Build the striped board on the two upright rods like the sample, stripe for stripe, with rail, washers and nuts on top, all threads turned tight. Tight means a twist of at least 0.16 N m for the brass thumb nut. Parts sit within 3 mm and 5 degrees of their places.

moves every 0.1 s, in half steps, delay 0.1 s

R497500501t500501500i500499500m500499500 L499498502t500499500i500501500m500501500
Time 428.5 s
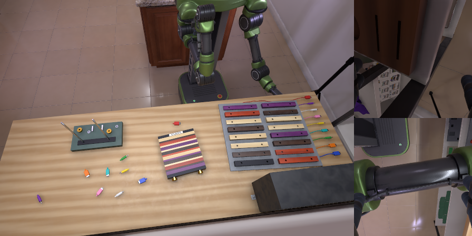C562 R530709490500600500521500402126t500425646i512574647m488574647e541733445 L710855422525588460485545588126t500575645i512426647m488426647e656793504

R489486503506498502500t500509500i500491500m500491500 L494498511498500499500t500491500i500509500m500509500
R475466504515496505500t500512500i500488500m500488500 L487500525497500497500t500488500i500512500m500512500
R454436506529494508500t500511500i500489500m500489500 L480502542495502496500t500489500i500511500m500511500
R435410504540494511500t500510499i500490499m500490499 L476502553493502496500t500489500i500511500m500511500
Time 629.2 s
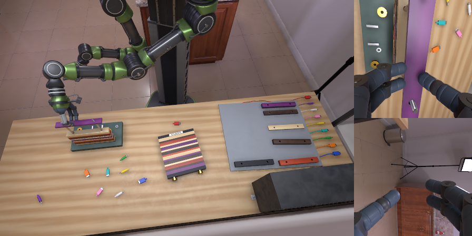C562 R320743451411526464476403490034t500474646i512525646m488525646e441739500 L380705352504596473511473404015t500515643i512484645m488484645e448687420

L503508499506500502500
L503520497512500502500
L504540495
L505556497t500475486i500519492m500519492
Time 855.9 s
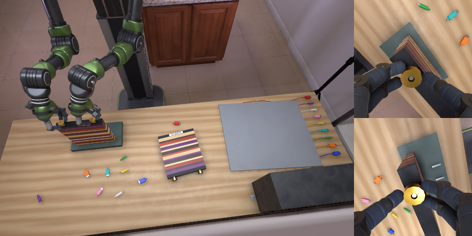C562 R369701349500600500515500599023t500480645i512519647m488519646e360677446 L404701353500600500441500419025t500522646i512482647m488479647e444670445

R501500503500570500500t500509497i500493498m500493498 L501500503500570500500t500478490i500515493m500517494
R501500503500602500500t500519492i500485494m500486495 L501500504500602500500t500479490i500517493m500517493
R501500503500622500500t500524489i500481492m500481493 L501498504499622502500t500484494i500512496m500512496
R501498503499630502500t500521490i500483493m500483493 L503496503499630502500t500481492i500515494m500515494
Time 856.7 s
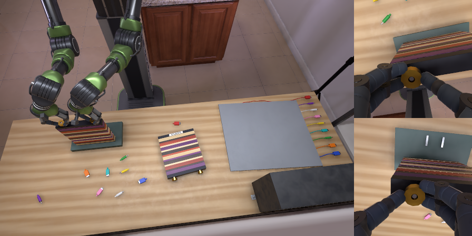C562 R368702349501600500598499522017t500483644i512517646m488517646e366670436 L403702353501600500403501525017t500518644i512484645m488483645e445660433

Rt500519492i500483494
hold
Rt500514495i500488496m500488496
Rt500512495i500489496m500490496
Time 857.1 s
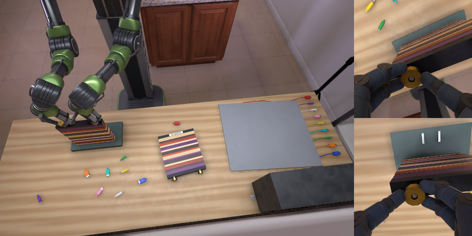C562 R368702349500600500600500510018t500482644i512517646m488517646e367668433 L403702354500600500407500538017t500518644i512484645m488483645e444657430

Rt500514495i500487496m500488496
Rt500507497i500493498m500494498 L504496501500498500500t500488496i500509497m500509497
R501498503500496500500t500501500i500499500m500499500 L503496503500494500500t500499500i500501500m500501500
R501498503498488499500t500499500i500501500m500501500 L503498503500486500500t500501500i500499500m500499500
R501498503498478499500t500498500i500503500m500503500 L503498503500476500500t500501500i500498500m500498500
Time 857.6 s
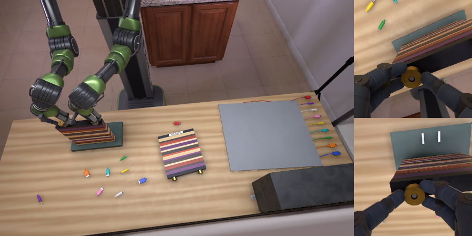C562 R368702349500600500599500511019t500481644i512518646m488518646e367668433 L403701353500600500407500537019t500519644i512483646m488482646e444657430

R501498503500452500500m500502500 L503498503500450500500t500500499
R501498503500416500500 L502498501500416500500
R503500503500384500500 L502500501500386500500
R503498503498370499500 L501498503500370500500t500498499
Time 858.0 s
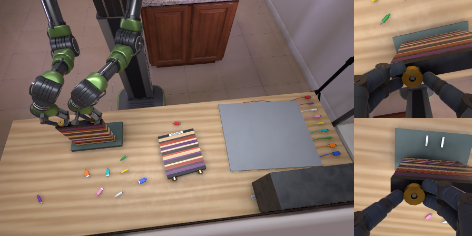C562 R369702349501600501593499536024t500479645i512520647m488520646e366671436 L404701353500600501401500511023t500521644i512482646m488480646e445661433

R501498503497366501500 L501498504498364499500
R501498503496364501500 L501498503498364499500
R502498501496388501500 L500498500497388501500t500498500
R500498500496432499500 L500498500497432501500t500497500
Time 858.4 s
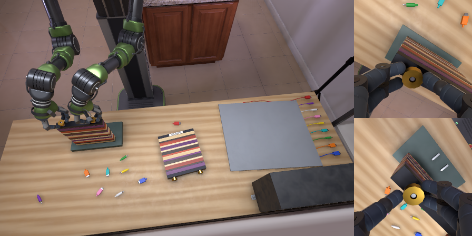C562 R369702349500600501540499592024t500479645i512520647m488520646e362676445 L404702353501600501422501437023t500521644i512482646m488480646e445668443

hold
R502498501500492500500
Rt500501500 L501498503t500499499m500502499
Li500501499
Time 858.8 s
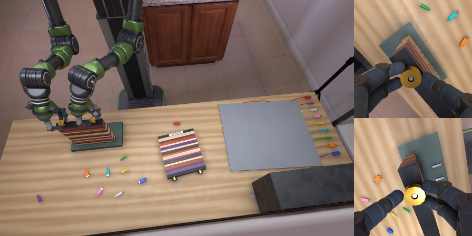C562 R369702349501600500511500599024t500479644i512521647m488520646e360678447 L404701353500600500444500417022t500519644i512481646m488479646e444670445

Rt500502501m500497500 Lt500499500i500502500m500502500
R501498504500504500500t500502501m500496500 L501498503500504500500t500489497i500509498m500509498
R501498504500510500500t500503501 L501498503500510500500t500480492i500517495m500517495
R499498502500522500500t500507497i500493498m500494498 L501498503500522500500t500483493i500514495m500514495
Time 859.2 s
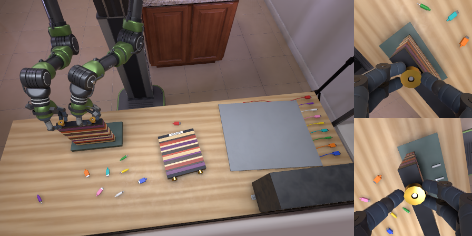C562 R369702349500600500512500599023t500480645i512521647m488519647e360677446 L404702353500600500443500418019t500518644i512483646m488481646e444670445

R499498502500540500500t500515493i500487496m500489496 L501498504500538500500t500485494m500513496
R499498504500572500500t500519491i500484494m500485494 L501498504500570500500
R501498504500602500500t500513495i500489496m500490496 L501498504500602500500
R501498504499622502500t500513495i500487496m500488496 L501498503499622502500t500484493i500513495m500514495
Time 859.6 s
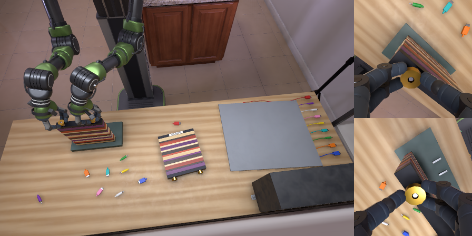C562 R369702349501600500540499592018t500483644i512519646m488517646e361677445 L403702353501600501423501437018t500517643i512484646m488481646e445669444

R501498503499630502500 L503498503499630502500t500481492i500515494m500516494
R501498503501632503500 L503498503501632503500t500479490i500517493m500518493
R501498503501626503500t500515494i500487496 L503498503501626503500t500477490m500519493
R501496503499588502500t500514494i500488496m500490496 L503498503501590503500t500477489
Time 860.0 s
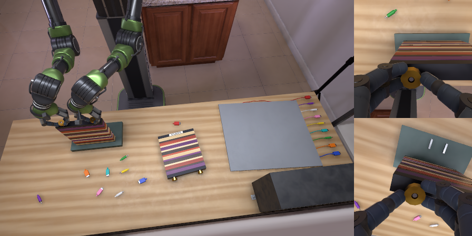C562 R368702349501600500592499538018t500482644i512519646m488517646e365672438 L403702353501600500400501508017t500517643i512485645m488482646e445662435

R501496504499546502500t500514495 L503496503501548503500
hold
hold
Rt500513495m500490497
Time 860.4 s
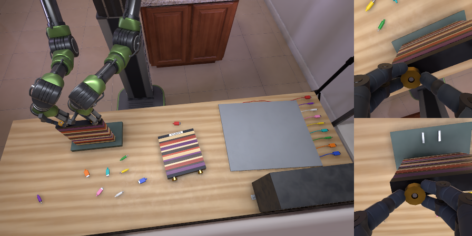C562 R368702349500600500600500510018t500482644i512519646m488517646e367668433 L403702354500600500407500537017t500517643i512485645m488482646e444657430

Rt500515494i500487496m500488496 L505498504500500500500
R503498503500498500500t500508497i500493498m500494498 Lt500489496i500508497m500509497
R503498503500496500500t500500501i500499500m500500499 L505498504500496500500t500499500i500501500m500501500
R503498503500488500500t500498500i500501500m500502500 L505498504500488500500t500501500i500499500m500499500
R503498503500478500500t500498500i500502500m500503500 L503498503500476500500t500501500i500498500m500498500
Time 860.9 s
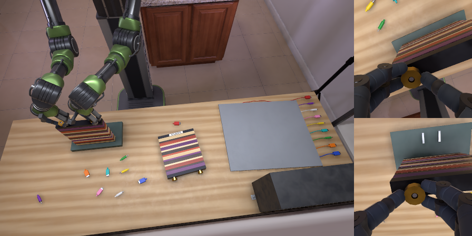C562 R368702349500600500599500511020t500482645i512519646m488517646e367668433 L403702354500600500407500537019t500518644i512484646m488481646e444657430

R503498503500450500500m500502500 L503500503500450500500
R501498503498414499500 L502500501500414500500
R501498503498386499500 L502498501500386500500t500499499
R501498503498370499500 L501498503498370499500t500498499
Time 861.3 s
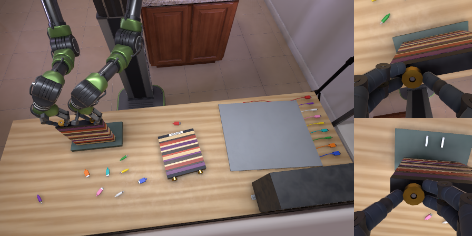C562 R369702349501600501593499536024t500479645i512521646m488520646e366671436 L403702353500600501401500511023t500521644i512482646m488480646e445661434

R502498501497366501500 L501496503498366499500
R502498501497364501500t500501499 L501498503498364499500
R502496501497388501500 L500496500497388501500
R500496500498432499500 L500498500497432501500t500497499
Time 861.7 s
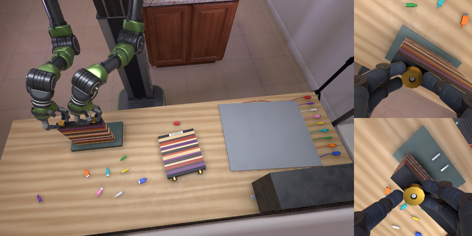C562 R369702349500600501540499592025t500479645i512521646m488520646e362676445 L404702353501600501422501437023t500521644i512482646m488480646e445668443

hold
R501498503498492499500 Li500501500m500501500
L501498503500498500500
hold
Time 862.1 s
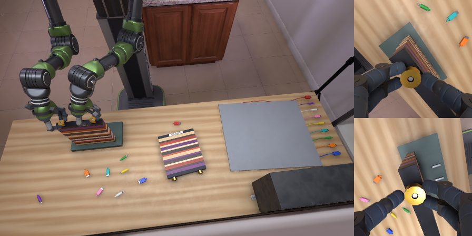C562 R369702349500600500511500599024t500480644i512521646m488520646e360677446 L404702353500600500444500417022t500519643i512481646m488479646e444670445

L501498504
R501498503500502500500t500501502i500496500m500498501 Lt500500501i500502500m500502500
R501498503500504500500m500497501 L501500504500504500500t500492498i500508498m500509498
R501498503500510500500t500502501i500495500 L501498503500510500500t500485495i500513496m500514496
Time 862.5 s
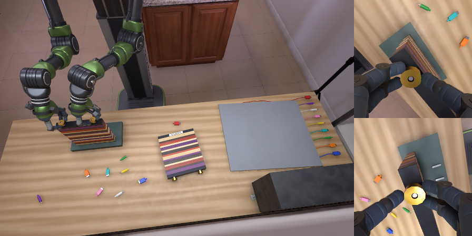C562 R369702349500600500511500599023t500480645i512520647m488520646e360678447 L404701353500600500444500417022t500519644i512482646m488479646e444670445

R499498502500522500500t500504499i500497499m500497499 L501500503500522500500t500485494i500513495
R499500502500540500500t500512495i500491497m500491497 L501498503500538500500t500484494i500513496m500513496
R499500502500570500500t500518492i500486495m500487495 L501500504500570500500i500514495
R501500504502602501500t500515493i500488495m500488495 L501500504500602500500t500483493m500513495
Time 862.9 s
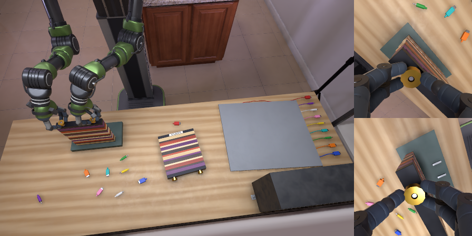C562 R369702349501600500533500594018t500482645i512518646m488518646e361677446 L403702353501600500428501431018t500518643i512484646m488482646e445669444

R501498503502622501500t500512495i500489496m500489496 L501498503499622502500t500482493i500515495m500514495
R501498503499630502500t500512496 L501498503501630503500t500481492i500516494m500516495
R501498503499632502500i500490497 L503498503501632503500t500478490i500518493m500517493
R501498503499626502500t500515494i500488496m500488496 L503498503501626503500t500477489i500519492m500518493
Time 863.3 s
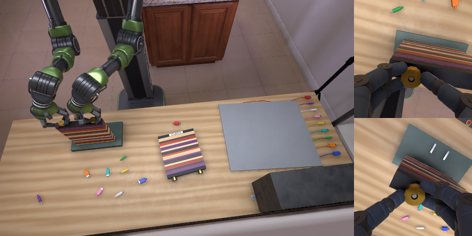C562 R368702349501600500583499556018t500482644i512517646m488517646e364674440 L403702353501600500401501488018t500518643i512484646m488482646e445665438

R501498503499588502500t500517493i500486495m500486495 L503498505501590503500i500518492m500517493
R501498503499546502500t500515494i500488496m500488496 L503498503501548503500t500478490i500517493
Rt500512496i500490497m500490497
L503498505
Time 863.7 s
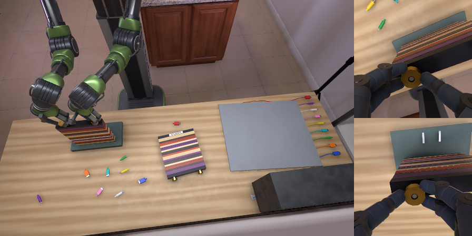C562 R368702349500600500599500510018t500482644i512517646m488517646e367669433 L403702353500600500407500537017t500518643i512484646m488482646e444657430

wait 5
R504498501t500513495i500489496m500489496
hold
hold
R502498501500498500500t500507498i500494499m500495499 L503498503500496500500t500489496i500509497m500508497
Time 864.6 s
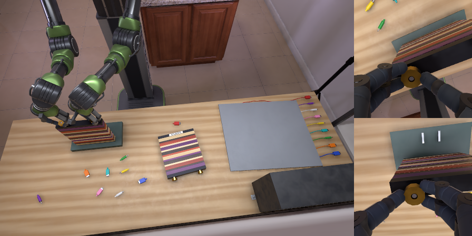C562 R368702349500600500599500510018t500482645i512517646m488517646e367668433 L403702354500600500407500537017t500518643i512484646m488482646e444656430

R502498501500494500500t500501500i500500501m500500501 L503498503500492500500t500501500i500501500m500501500
R502498501500482500500t500499500i500502500m500502500 L503498503500482500500t500501500i500499500m500499500
R502498501500468500500t500497500i500503500m500503500 L503500503500468500500t500501500i500498500m500498500
R504500501500432500500i500502499 L501500503500434500500
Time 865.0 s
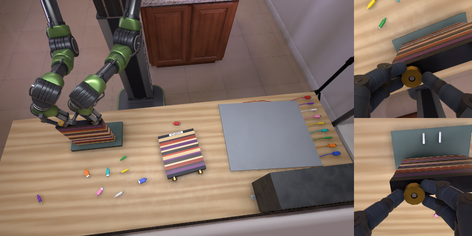C562 R369702349500600500599499516022t500480645i512519647m488518647e367669433 L403701354500600501405500531021t500520644i512483646m488481646e444657430

R503500503500400500500 L502500501498400499500
R501498503498376499500 L502498501498376499500
R501496503498366499500 L501496503498366499500
R501496503497364501500 L501496503497364501500
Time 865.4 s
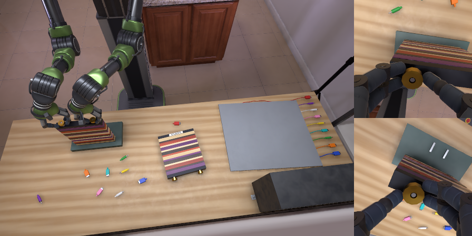C562 R369702349501600501573498568025t500478645i512521646m488521647e365673440 L404702353501600501404501473023t500521644i512482646m488480646e446664437

R499498502496372501500 L501498503497372501500t500498499
R500498500496410501500i500501500m500501500 L499498502497410501500
Rt500499500 L500498500497452501500
R502500501500484500500
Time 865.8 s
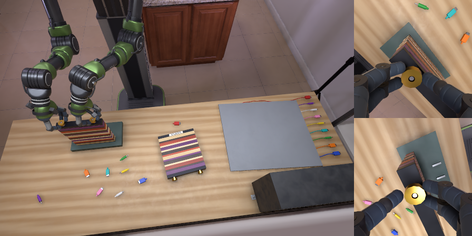C562 R369702349500600500515500599026t500478645i512521646m488521647e360677446 L404702353500600500441500419023t500520644i512481646m488480646e444669445

hold
R501498503 L501498503500500500500m500501500
Lt500501500i500501499
R501498504498502499500t500504501i500501501m500495500 L501498503500502500500t500503502i500499500m500499500
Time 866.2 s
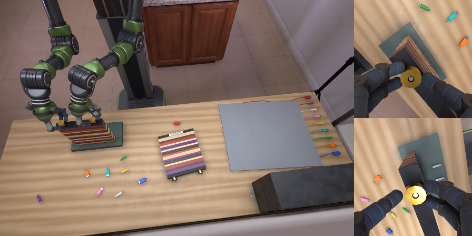C562 R369702349500600500511500599027t500478645i512522646m488522647e360677446 L404702353500600500445500417023t500520643i512481646m488479646e444670446

R501498503500506500500 L501498503500506500500t500495499i500507498m500506498
R501498503500516500500t500504500i500501500m500495500 L501498503500516500500t500486495i500513496m500513496
R501498503500528500500t500502499i500497499m500498499 L501498503500528500500t500481492i500516494m500516494
R499500502500554500500t500508496i500492497m500493497 L501498503500554500500m500514495
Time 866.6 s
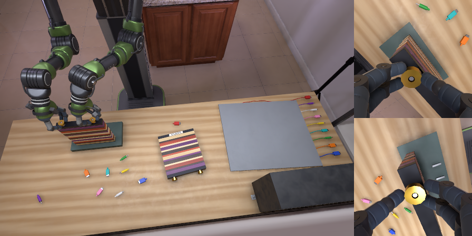C562 R369702349500600500516500599023t500481646i512523647m488519647e360677446 L404702353500600500440500420019t500518643i512483646m488482645e444670445

R499500504500588500500 L501498504500588500500i500515495m500515495
R499498504500614500500t500508496i500493498m500493497 L501498504500614500500t500482493i500515495m500516495
R501496504499628502500t500511496i500491498m500490497 L501498504499628502500t500480491i500517493m500518493
R501496503501632503500t500515494i500488497m500487495 L501498503501632503500t500478490i500518493
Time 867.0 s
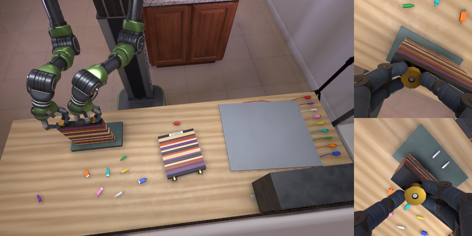C562 R369702349501600500563499577019t500482644i512520645m488518646e363676444 L403702353501600500408501460017t500518643i512485645m488482645e445667441

R501496503501632503500t500516494 L501498503501632503500m500518493
R501496503499608502500t500518492i500487495m500486494 L501498504501610503500i500517493
R501496503499566502500t500520491i500486495m500484494 L503498505501568503500
Rt500519491i500487495m500485494
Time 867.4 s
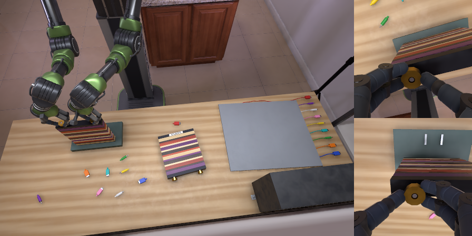C562 R368702349501600500599499517018t500483644i512518645m488517646e367670434 L403702353500600500405500530017t500518643i512485645m488482645e445659432

R503496503500508500500t500516493i500489496m500488495 L503498505
Rt500514495i500490497m500489496
R503496503
Rt500512496i500492498m500491497 Lt500484493i500513495m500514495
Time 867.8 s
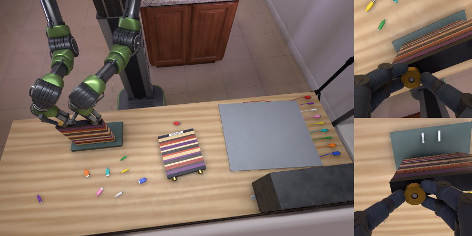C562 R368702349500600500600500510018t500482644i512519646m488517646e367668433 L403702353500600500407500537017t500518643i512485645m488483645e444657430

R503496503500496500500t500504498i500497499m500497499 L503498503500498500500t500494498i500504499m500505499
R503496503500492500500t500499500i500501500m500501500 L503498503500492500500t500501500i500499500m500499500
R503496503500482500500t500498500i500502500m500502500 L503498503500482500500t500501500i500499500m500498500
R501498503500468500500 L503498503500468500500m500499500
R502498501500434500500 L503500503500434500500
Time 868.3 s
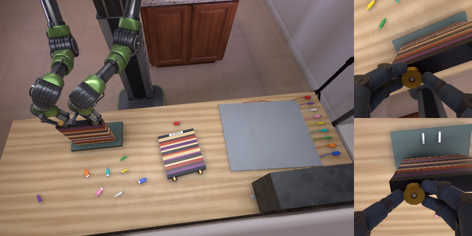C562 R369702349501600500599499514022t500480645i512520646m488518646e367669433 L403702353500600500406500533021t500520644i512484646m488481646e444657430

R501500503498400499500t500501499 L501498503498400499500
R503498503498376499500 L501498503498376499500
R501498503497366501500 L501498503497366501500
R501498503497364501500t500501500i500499500 L501498503499364502500t500498499
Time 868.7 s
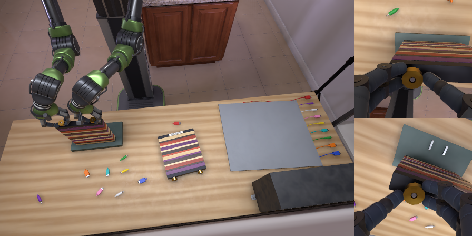C562 R369702349501600501580499561023t500479644i512521646m488519646e365673440 L404702353501600501401501483022t500521644i512483646m488480646e446664437

R500498500497372501500t500502500 L499498502497372501500
R500498500496410499500 L500498500497410501500t500497499
R500496500496452499500 L500498500497452501500
R501498503498484499500 L499498502i500501499
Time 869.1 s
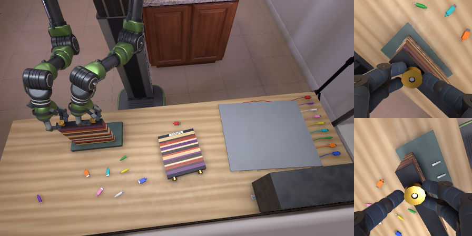C562 R369702349500600501518499598023t500480644i512521646m488519646e360677446 L404702353500600500438500421022t500520643i512483646m488480646e444669445

hold
Rt500499500i500498499 Lm500502499
hold
R499498502 Li500502499
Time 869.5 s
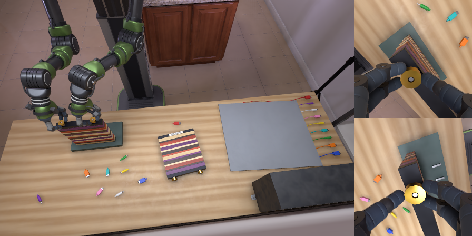C562 R369702349500600500511500599023t500480644i512521646m488519646e360678447 L404702353500600500444500417022t500520643i512482645m488480646e444670445

Ri500498499
R497498503m500499499 Lm500503499
Ri500497499
Rt500501500 Li500503500
hold
Rm500498500 Lm500503499
Li500503499
hold
R499498502500502500500t500504499i500497500m500497499 L499498502500502500500t500495500i500506499m500506499
R499498502500506500500t500511496i500492498m500492497 L499498502500506500500t500486495i500513495m500513496
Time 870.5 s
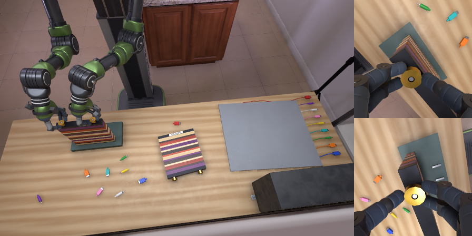C562 R369702349500600500511500599022t500480644i512519645m488519646e360678447 L404702353500600500444500417021t500520643i512483646m488480645e444670445

R499498502500516500500t500516493i500488496m500487495 L499498502500516500500t500478490i500519492m500519493
R499498502500528500500t500515494m500487496 L499498502500528500500
R499498502500554500500i500488496m500487496 L501498504500554500500t500479490i500520492m500519493
R499498504500586500500m500487496 L501498504500586500500t500484494i500516494m500515495
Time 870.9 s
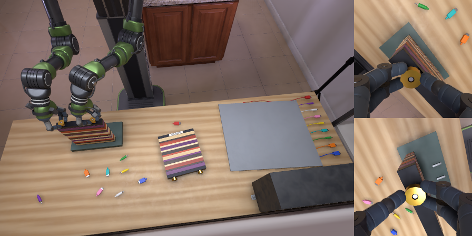C562 R369702349501600500519500598018t500483643i512518645m488519645e360677446 L404702353500600500438500422018t500517643i512484645m488482645e444669445

R499498504502614501500 L501498504500612500500t500487495i500514495m500513496
R499498504501626503500 L501498504499626502500
R499498502499632502500 L501498503499632502500t500483493i500515494m500514495
R501498503499632502500 L501498503501634503500t500480492i500517494m500516494
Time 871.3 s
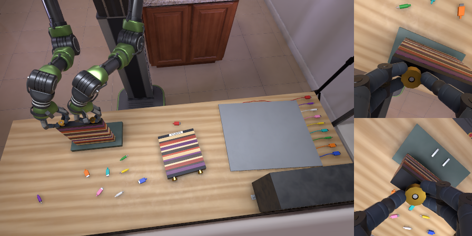C562 R368702349501600501571499571018t500483643i512518645m488519645e364674442 L403702353501600500405501469018t500518643i512484645m488482646e445666439

R499498502499610502500 L501498503501610503500t500478490i500519492m500518493
R499496502499566502500t500515494i500487495m500486495 L501498504501568503500
R501496503499528502500 L503498505
Rt500518493i500485495m500484494 L503498505t500483493i500515494m500514495
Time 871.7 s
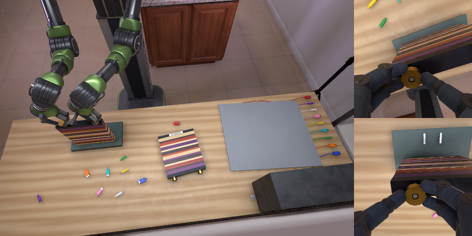C562 R368702349501600500599499513018t500483643i512518645m488518645e367669433 L403702353500600500406500534017t500518643i512485646m488482646e444657430

Rt500520491i500483493m500482493 Lt500486495i500513496m500511496
Rt500515494i500487495m500486495 Lt500483493i500515494m500513495
Rt500513495i500488496m500487496 Lt500485494i500513495m500511496
hold
